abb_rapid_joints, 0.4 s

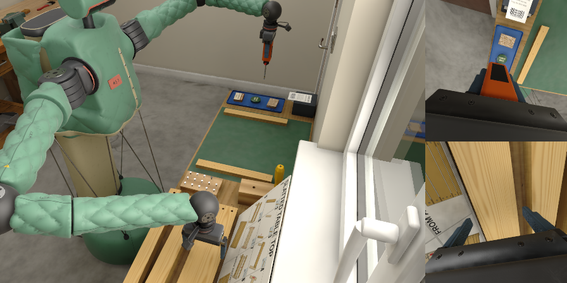R joints 98 71 -113 109 -93 74 -53, 687 -483 61, 0 0 -100, -100 0 0, 110. L joints 117 78 -110 110 97 -93 32, 662 538 271, 0 0 -100, 1 -100 0, 42. Torso joints 604. Base. Camera 904 -1049 1009, -24 73 -64, 95 32 0
T_ROB_R: MoveAbsJ [98.2,71.4,-113.2,108.9,-93.0,74.4,-52.7], vmax, fine, tool0;
T_ROB_R: g_MoveTo 109.6;
T_ROB_L: MoveAbsJ [116.6,77.8,-110.3,109.7,97.1,-93.2,31.5], vmax, fine, tool0;
T_ROB_L: g_MoveTo 41.8;
Set_torso [604.3];
Set_base [0.0,0.0,0.0];

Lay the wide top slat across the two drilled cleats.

T_ROB_R: MoveAbsJ [95.5,70.7,-113.6,108.0,-94.5,71.8,-52.5], vmax, fine, tool0;
T_ROB_R: g_MoveTo 110.0;
T_ROB_L: MoveAbsJ [116.7,77.9,-110.3,109.7,97.1,-93.3,31.5], vmax, fine, tool0;
T_ROB_L: g_MoveTo 32.1;
